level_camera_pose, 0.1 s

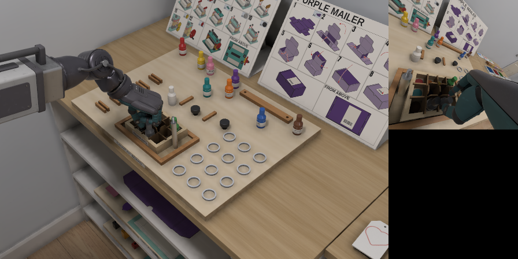R -140 780 897, -2 100 -2, 99 2 12, 4, tips 21 29 123, 21 66 123, 5 29 74, -9 31 82, -18 33 72. Base. Camera 868, -2 67 75, 100 3 0
R465695474498600498599502512004t500500500i500500500m500500500r500500500l500500500 B500500500

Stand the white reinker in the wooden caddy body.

R466689477498600498599502511003i500501500m500500501
